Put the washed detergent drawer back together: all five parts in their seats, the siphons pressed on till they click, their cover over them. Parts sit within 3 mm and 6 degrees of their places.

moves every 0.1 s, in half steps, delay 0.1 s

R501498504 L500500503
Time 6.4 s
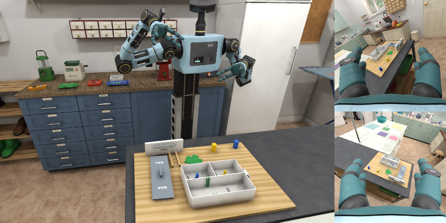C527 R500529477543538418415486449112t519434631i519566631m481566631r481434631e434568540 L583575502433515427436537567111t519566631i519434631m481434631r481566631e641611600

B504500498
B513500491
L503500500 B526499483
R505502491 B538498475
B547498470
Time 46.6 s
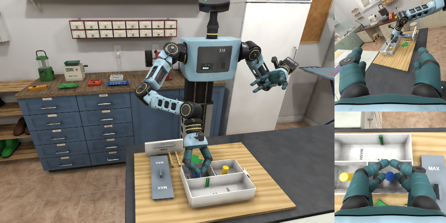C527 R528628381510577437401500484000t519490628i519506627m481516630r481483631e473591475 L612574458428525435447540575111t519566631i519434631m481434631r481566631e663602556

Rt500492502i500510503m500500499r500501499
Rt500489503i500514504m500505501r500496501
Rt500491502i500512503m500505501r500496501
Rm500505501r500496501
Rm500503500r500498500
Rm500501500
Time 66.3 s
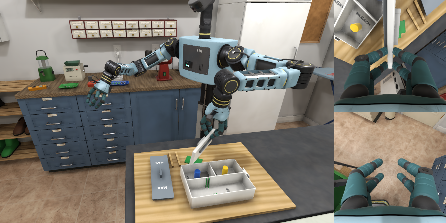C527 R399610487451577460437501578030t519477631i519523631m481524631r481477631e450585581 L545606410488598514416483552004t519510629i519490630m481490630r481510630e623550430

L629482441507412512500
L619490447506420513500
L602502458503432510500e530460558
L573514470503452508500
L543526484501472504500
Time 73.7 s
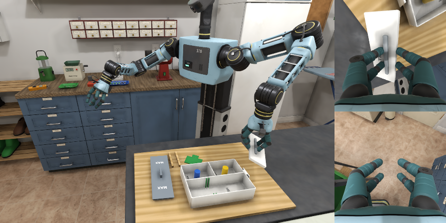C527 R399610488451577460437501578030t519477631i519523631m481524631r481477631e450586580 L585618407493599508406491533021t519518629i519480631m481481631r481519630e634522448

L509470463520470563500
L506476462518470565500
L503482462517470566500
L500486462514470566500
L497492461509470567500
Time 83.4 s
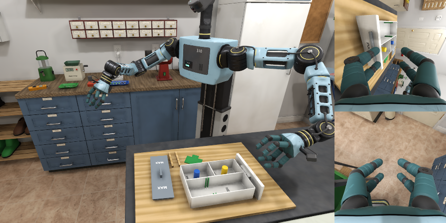C527 R399610487451577460437501578030t519477631i519523631m481524631r481477631e450585580 L583614384408536484464407495043t519530631i519470631m481470631r481530631e643544450

Lt500523502i500476503m500477503r500523502
Lt500530500i500469500m500469500r500531500
Lt500526498i500473498m500473498r500527498
hold
hold
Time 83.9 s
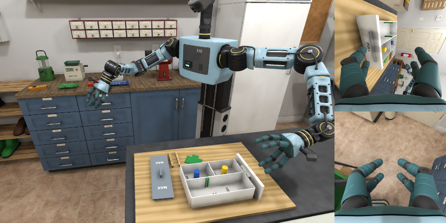C527 R399610487451577460437501578030t519477631i519523631m481524631r481477631e450585580 L583614384408536484464407495107t519563632i519439632m481439632r481561633e643544450

hold
hold
L498496504t500488500i500512500m500512500r500489500
L497492505499500498500i500512500
L489492509497502492500t500489500i500511500m500511500r500490500
L478492515493502488500t500490499i500510499m500510499r500491499
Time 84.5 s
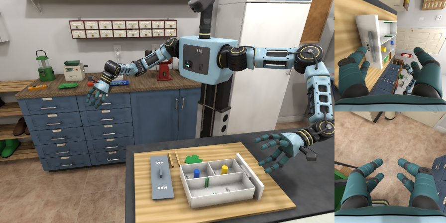C527 R399610487451577460437501578030t519477631i519523631m481524631r481477631e450585580 L583613384408537484464407495094t519555632i519444632m481444632r481556632e643544451

L465494520489502480500t500490499i500510499m500511499r500490499
L453494527486502473500t500489495i500511495m500511494r500490498
L438498534480504465500t500488487i500512488m500513488r500489491
L427502540476504457500t500484482i500517482m500517482r500486485
L418506542473506453500t500486485i500514484m500514485r500484483
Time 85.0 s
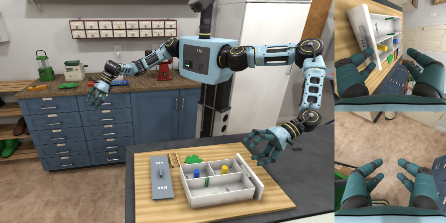C527 R399610487451577460437501578030t519477631i519523631m481524631r481477631e450585580 L573613389416551482447415505061t519538623i519460625m481461624r481542627e644539454

L413508541471506451500t500490489i500511488m500511488r500487486
L412512534470506452500t500492495i500509493m500508493r500491490
L414514527470504455500t500498498m500506496r500492494
L414516520472504458500t500497499i500502498m500503498r500498497
L411518520473504460500i500502499m500502499r500497498e350420417
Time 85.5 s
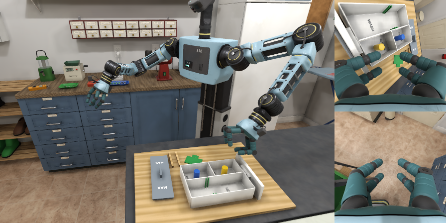C527 R399610487451577460437501578030t519477631i519523631m481524631r481477631e450585580 L556616395438573471421442522031t519524610i519476610m481476610r481525610e635524448

L405522522473506460500t500498499i500503499m500502499r500500499e321430423
L400526528472506456500t500496498i500506497m500506497r500496498e294444436
L398528535472506456500t500499500i500501500m500501500r500498500e286464455
L402532544472506458500e304490472
L417534550476506463500e344516481
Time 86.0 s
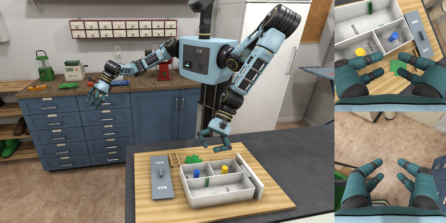C527 R399610487451577460437501578030t519477631i519523631m481524631r481477631e450586580 L536621399462581456409475534025t519521609i519480608m481480608r481522608e597509433

L440534553480504468500e391538479
L462534548484504477500e433550474
L484534541489502483500e466554471
L498534532e490552472
L509530524e506546475
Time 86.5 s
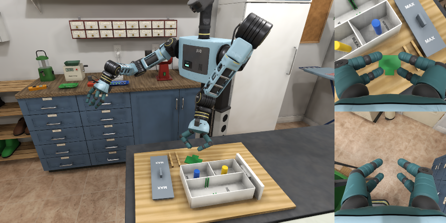C527 R399610488451577460437501578030t519477631i519523631m481524631r481477631e450585581 L526629409477581446407499538027t519522609i519478609m481479609r481522609e573516428

L511524517e512538480
L512516511e518530484
L509510508e516522488
L507504505e509514493
L502502503500500500500e502506496
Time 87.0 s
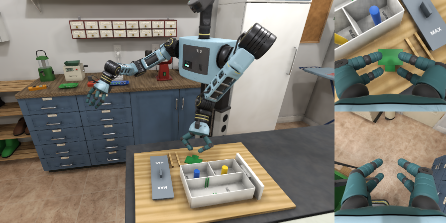C527 R399610488451577460437501578030t519477631i519523631m481524631r481477631e450586581 L527633412478581446407500538027t519522609i519478609m481479609r481522609e576523424

L501500502e499504498
hold
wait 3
L503498500
L504500499
hold
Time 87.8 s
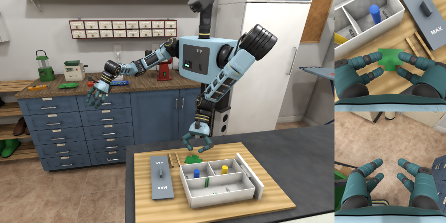C527 R399610488451577460437501578030t519477631i519523631m481524631r481477631e450585581 L528634412478581446407500538027t519522609i519478609m481479609r481522609e576524423

hold
hold
L500510503e504520492
L500522503e507536487
L501530502499502498500e502542486
L501530502
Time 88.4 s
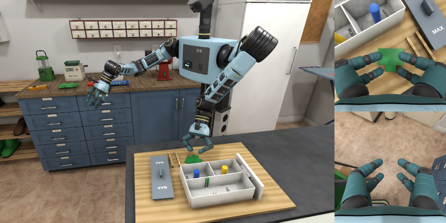C527 R399610488451577460437501578030t519477631i519523631m481524631r481477631e450585581 L528635412478581446407500538027t519522609i519478609m481479609r481522609e577527422

L504526502
L501518502
L502510503
L501504502
hold
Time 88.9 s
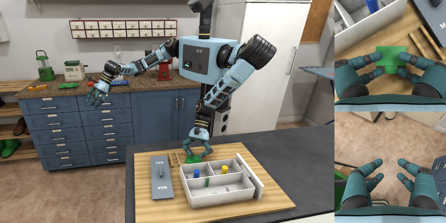C527 R399610488451577460437501578030t519477631i519523631m481524631r481477631e450586581 L528640412478581446408501539027t519522609i519478609m481479609r481522609e576532421

hold
Lt500495500i500505500m500505500r500495500
hold
Lt500495500i500505500m500505500
Lt500495500i500505500m500505500r500495500
Lt500499499i500501499m500501499r500499499
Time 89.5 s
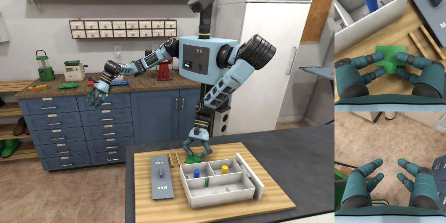C527 R399610488451577460437501578030t519477631i519523631m481524631r481477631e450586581 L527641412478581446408501539017t519516609i519483609m481483609r481518609e576532421

Lt500497498i500505497m500505497r500495497
Lt500497498i500505497m500506497r500494497
Li500506497m500506497r500493497
Lt500497499m500507497
L501496502t500498499m500508496r500492496
L503490500i500502499r500491496
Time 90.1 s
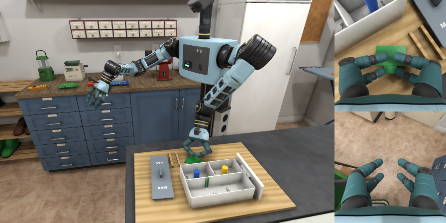C527 R399610488451577460437501578030t519477631i519523631m481524631r481477631e450586581 L528641412478581446408501539005t519512607i519490606m481484609r481517609e576532421

L501482502t500503502i500496503m500503500r500496500
L501476502
L500476500r500495499e517490502
L496476495t500501501i500498502m500504499e523496500
L490470490m500505498r500495498e526496500
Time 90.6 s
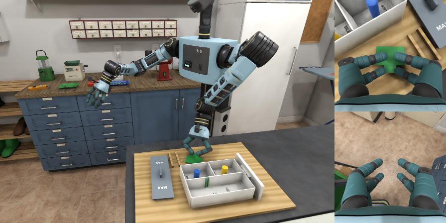C527 R399610488451577460437501578030t519477631i519523631m481524631r481477631e450586581 L528637412478581446408501539010t519514608i519487608m481484610r481516610e578529421

L486460486m500506498r500495498e524486504
L484448482500496500500m500506497r500494497
L485438481503492500500m500507496
L496436482507480499500r500493496
L509440480513466497500m500508495
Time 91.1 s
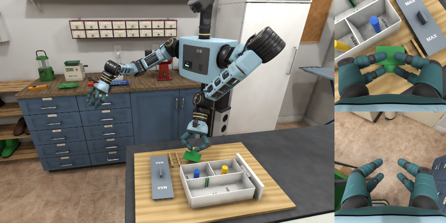C527 R399610487451577460437501578030t519477631i519523631m481524631r481477631e450586581 L525629409479581446407500537011t519514609i519487609m481484611r481516611e583525423

L521454475521448494500r500492495
L524466466528432493500m500509494e501486507
L521480455535420495500r500491495e498506497
L515488445537414499500m500509493r500491494
L511494437537412504500m500510493
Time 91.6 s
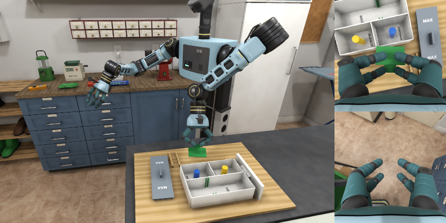C527 R399610488451577460437501578030t519477631i519523631m481524631r481477631e450586581 L528619402501590456400501499011t519514609i519487609m481484611r481516611e586520425

L511494433536412510500r500490493
L511496433534414514500m500511492
L513496433533414519500r500489492e496538485
L515496432530414522500m500511491e497536487
L515494432526412526500m500512491r500488491
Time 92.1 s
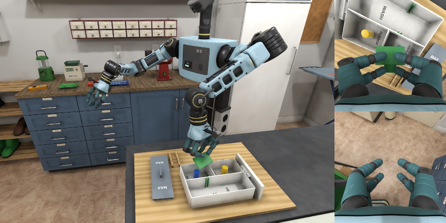C527 R399610488451577460437501578030t519477631i519523631m481524631r481477631e450586581 L531619389514598488421504439011t519514609i519487609m481484611r481516611e585527422

L513494433522412528500
L513496433518414532500m500513490
L516498436515416534500r500487490
L517502441509422534500
L513506452507434528500m500514490r500486489
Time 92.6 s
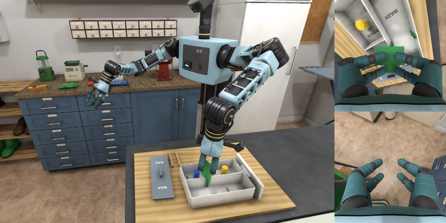C527 R399610487451577460437501578030t519477631i519523631m481524631r481477631e450586581 L533618374493599509472506404011t519514609i519487609m481484610r481516611e588535420

L510510464503450520500m500514489
L505510481500468513500r500486488
L504510492m500515489r500485488
L502506499500494503500m500515488r500485487
L501502502r500484487
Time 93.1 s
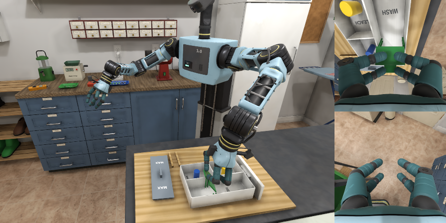C527 R399610487451577460437501578030t519477631i519523631m481524631r481477631e450586581 L534620366476597506506508400011t519514609i519487609m481484610r481516611e592539419

Lm500516487r500484486
hold
Lr500483486
Lm500517486r500483485
hold
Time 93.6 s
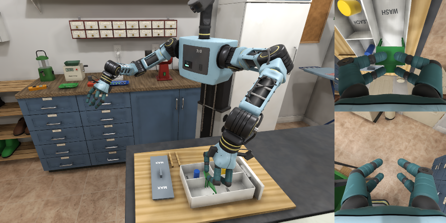C527 R399610487451577460437501578030t519477631i519523631m481524631r481477631e450586581 L534621366475597506507508401011t519514609i519487609m481484610r481516610e592540419

Lr500482484
Lm500518485
hold
Lr500481483
Lm500519484
L499498506r500481482
Lr500480482
Lm500520483
Lr500480481
Lm500520482r500479481
Lr500479480
Lm500521482
L501494504499500498500m500521481r500478479
L501490504499500493500
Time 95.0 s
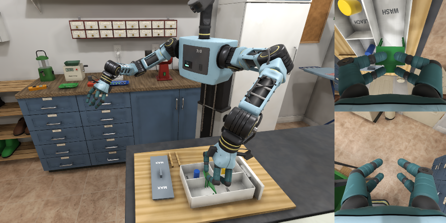C527 R399610487451577460437501578030t519477631i519523631m481524631r481477631e450586581 L534621366475597506507508401011t519514609i519487609m481484610r481516610e592539419

L501488504498500488500m500522480
L502488503499498483500r500478478
L504492505499498483500r500477478
L501498504m500522479r500477477
L501500504499500493500m500523479
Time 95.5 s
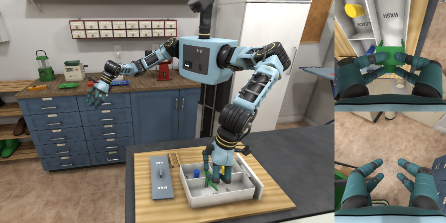C527 R399610487451577460437501578030t519477631i519523631m481524631r481477631e450586581 L534619367485599505508507401011t519514609i519487609m481484610r481516610e589537419

Lm500523478
Lr500476476
hold
Lm500524477
hold
Lm500524476
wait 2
L497504502
L493510501500500503500
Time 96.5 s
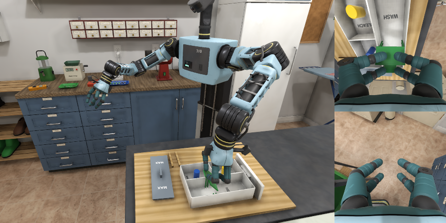C527 R399610487451577460437501578030t519477631i519523631m481524631r481477631e450586581 L534620367486599505508506401011t519514609i519487609m481484610r481516610e588537419

L490510500
L490508500
L491506502500500500500
L493504501
L497502500497498500500
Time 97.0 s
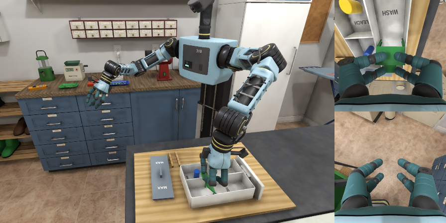C527 R399610487451577460437501578030t519477631i519523631m481524631r481477631e450586581 L532622366485599506508507401011t519514609i519487609m481484610r481516610e586539419

L499500498497496500500
L500500500493492501500
L500500503490488503500e508484504
L501500504486486508500
L503500508485486517500
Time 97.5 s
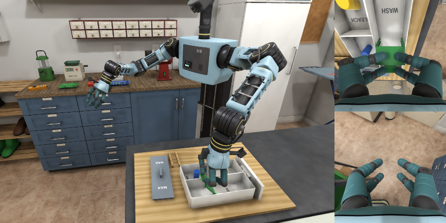C527 R399610487451577460437501578030t519477631i519523631m481524631r481477631e450586581 L531623366485599500513502401011t519514609i519487609m481484610r481516610e586538419

L509500508486490527500
L513498510487496536500
L515498509490500539500
L512500508493502539500
L511500507494506538500
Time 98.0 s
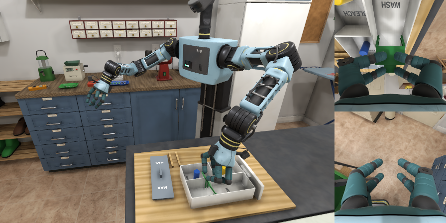C527 R399610488451577460437501578030t519477631i519523631m481524631r481477631e450586581 L533622366464593490518497402011t519514609i519487609m481484610r481516610e600538421

L511502504496508534500
L512502503496506534500
L514504504496502534500
L515506506496498537500
L515508506496496534500
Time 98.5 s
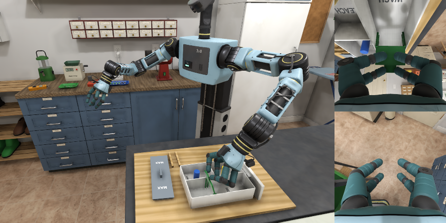C527 R399610487451577460437501578030t519477631i519523631m481524631r481477631e450586581 L534623367441580489516498401011t519514609i519487609m481484610r481516610e613547424

L511504504496496524500
hold
hold
hold
hold
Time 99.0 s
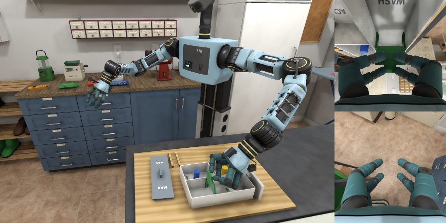C527 R399610487451577460437501578030t519477631i519523631m481524631r481477631e450586580 L536624367431572487518499402011t519514609i519487609m481484610r481516610e619551427

hold
L505502503501500502500
L508506504
L509510505
L508510507e496494495
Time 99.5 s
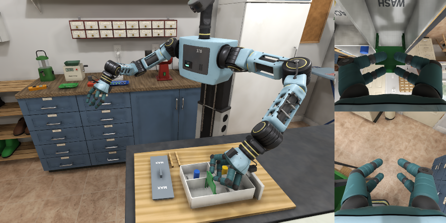C527 R399610487451577460437501578030t519477631i519523631m481524631r481477631e450586580 L536625367431571487518499402011t519514609i519487609m481484610r481516610e619551427

Re499496498 L508510507501500494500e489488493
L507506505502500486500
L507504505504500476500
L507502505506500469500
L507504505505500465500
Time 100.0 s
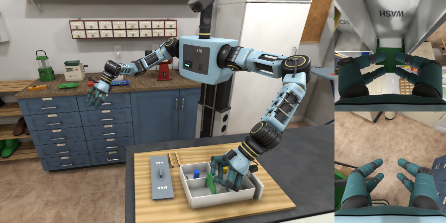C527 R399610487451577460437501578030t519477631i519523631m481524631r481477631e450585581 L538627367437577488517499402011t519514609i519487609m481484610r481516610e617549426

L507504502506500462500
L507504502506498462500
L505506503505498465500
L504508505505500471500
L504510505503500478500
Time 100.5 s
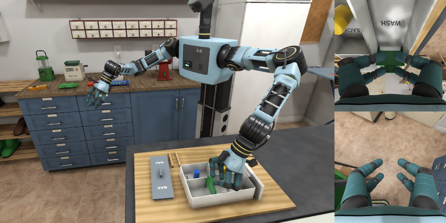C527 R399610487451577460437501578030t519477631i519523631m481524631r481477631e450585581 L539629368461592492518499402011t519514609i519487609m481484610r481516610e605540422

L502510503
L502508503501500494500
hold
hold
hold
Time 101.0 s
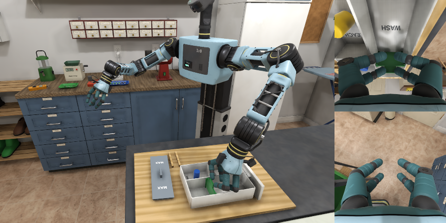C527 R399610487451577460437501578030t519477631i519523631m481524631r481477631e450585581 L540631368466594493518499402011t519514609i519487609m481484610r481516610e602539421

Lt500506500i500493500m500519478r500480478
Lt500512501i500488501m500514482r500485482
Lm500513483r500487483
L502498503i500493500m500512484r500489484
Lt500502500m500511487r500490487
Lm500510489r500491489
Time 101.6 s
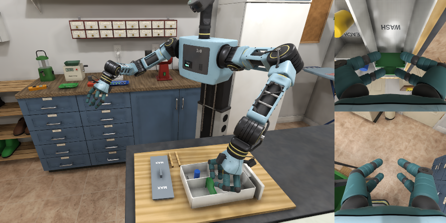C527 R399610487451577460437501578030t519477631i519523631m481524631r481477631e450585581 L540631368466594493518499402033t519525610i519475610m481483606r481517605e602539421

Lm500508492r500492492e489494499
L502494503m500507493r500493494
L500488503m500506495r500494496
L501478504m500505497r500495497
L501468504m500503498r500497499
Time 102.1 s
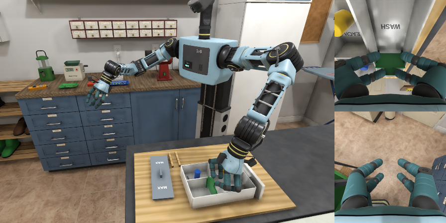C527 R399610487451577460437501578030t519477631i519523631m481524631r481477631e450585581 L540631368466594493518499402034t519525610i519475609m481483604r481517604e601538421

L504456505m500502500r500498500
L504450505m500500501r500500501
L504460505m500499502r500501502
Lm500497503r500503503
Lm500494504r500506504
